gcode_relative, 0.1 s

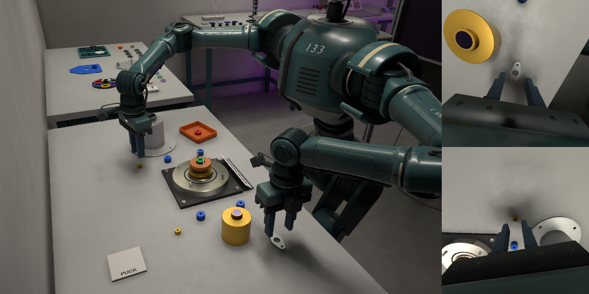R 536 -149 58, 1 0 -100, 26 -96 0, 26. L 315 272 48, 0 0 -100, -100 -1 0, 42. Base. Camera 676 739 593, -36 -78 -51, -91 40 2

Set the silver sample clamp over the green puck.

T2 G91 G1 X0.0 Y-0.1 Z-10.8
